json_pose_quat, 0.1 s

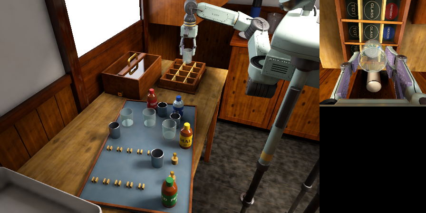R 675 -172 139, 0 0 -100, 97 24 0, 54. Base. Camera 120 952 665, 45 -67 -59, -83 -55 -1
{"arm": {"position": [0.675, -0.172, 0.139], "rotation": [0.003, -0.615, -0.789, -0.001], "gripper": 0.054}, "base": [0.000, 0.000, 0.000]}

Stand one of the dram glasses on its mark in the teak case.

{"arm": {"position": [0.673, -0.197, 0.129], "rotation": [0.003, -0.625, -0.781, -0.001], "gripper": 0.051}}
